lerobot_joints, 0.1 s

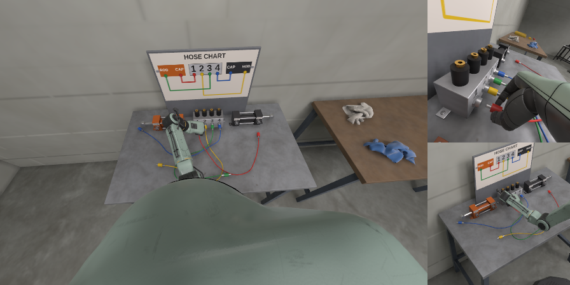R joints -1 26 77 -41 -96 107, 685 -130 54, 30 -9 -95, -27 -96 0, 5, tips 20 41 148, 21 75 150, 8 54 75, -14 52 67. Torso joints 724. Base. Head -20 57. Camera 95 -24 831, 51 -19 -84, -35 -94 0
{"j1.pos": -1.5, "j2.pos": 25.7, "j3.pos": 76.6, "j4.pos": -40.9, "j5.pos": -95.9, "j6.pos": 106.8, "grip.pos": 4, "thumb_x.pos": 19.5, "thumb_y.pos": 40.6, "thumb_z.pos": 148.4, "index_x.pos": 21.1, "index_y.pos": 75.3, "index_z.pos": 149.9, "middle_x.pos": 8.4, "middle_y.pos": 54.5, "middle_z.pos": 75.4, "ring_x.pos": -14.2, "ring_y.pos": 52.2, "ring_z.pos": 67.4, "t1.pos": 724.4, "forward.pos": 0.0, "left.pos": 0.0, "turn_left.pos": 0.0, "pan.pos": -20.3, "tilt.pos": 57.4}

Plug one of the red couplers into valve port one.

{"j1.pos": -1.4, "j2.pos": 25.9, "j3.pos": 76.4, "j4.pos": -40.9, "j5.pos": -95.8, "j6.pos": 106.9, "grip.pos": 0, "thumb_x.pos": 21.2, "thumb_y.pos": 47.2, "thumb_z.pos": 146.2, "index_x.pos": 22.3, "index_y.pos": 67.7, "index_z.pos": 147.6, "middle_x.pos": 8.4, "middle_y.pos": 54.7, "middle_z.pos": 75.1, "ring_x.pos": -14.3, "ring_y.pos": 52.2, "ring_z.pos": 67.4, "t1.pos": 724.4, "forward.pos": 0.0, "left.pos": 0.0, "turn_left.pos": 0.0, "pan.pos": -20.2, "tilt.pos": 57.4}
